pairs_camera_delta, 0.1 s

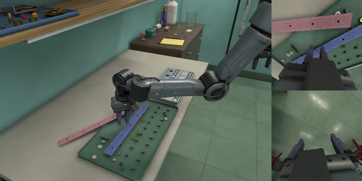R 844 -161 1370, 1 85 52, 97 -12 19, 94. L -56 134 892, -5 84 54, 94 -15 31, 25. Base. Camera 627, -1 -85 -52

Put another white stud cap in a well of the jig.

R: position x=+0 y=+0 z=+0 | L: position x=-32 y=+21 z=-35 rotation rx=-0.5 ry=+3.9 rz=+1.2
